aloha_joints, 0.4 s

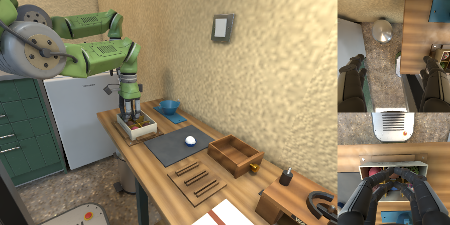R joints -32 -20 50 60 39 -114 -20, 377 -2 60, -5 0 -100, 0 100 0, 0, tips 18 -5 147, 18 7 147, -18 5 146, -18 -7 147. L joints 13 -30 77 53 137 124 -145, 445 277 157, 0 -1 -100, 0 -100 1, 126, tips 18 74 147, 18 -74 147, -18 -74 147, -18 74 147. Torso joints 843. Base. Camera 161 -583 388, 51 73 -45, 83 -56 3
[0.219, -0.517, 1.336, 0.919, 2.398, 2.156, -2.538, 1.00, 0.018, 0.074, 0.147, 0.018, -0.074, 0.147, -0.018, -0.074, 0.147, -0.018, 0.074, 0.147, -0.564, -0.342, 0.870, 1.056, 0.683, -1.992, -0.353, 0.00, 0.018, -0.005, 0.147, 0.018, 0.007, 0.147, -0.018, 0.005, 0.146, -0.018, -0.007, 0.147, 0.843, 0.000, 0.000, 0.000]

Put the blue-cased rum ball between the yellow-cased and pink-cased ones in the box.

[0.218, -0.517, 1.336, 0.919, 2.398, 2.156, -2.538, 1.00, 0.018, 0.074, 0.147, 0.018, -0.074, 0.147, -0.018, -0.074, 0.147, -0.018, 0.074, 0.147, -0.501, -0.377, 0.938, 1.086, 0.728, -2.082, -0.365, 0.00, 0.019, -0.009, 0.146, 0.018, 0.009, 0.146, -0.018, 0.008, 0.145, -0.018, -0.009, 0.146, 0.843, 0.000, 0.000, 0.000]
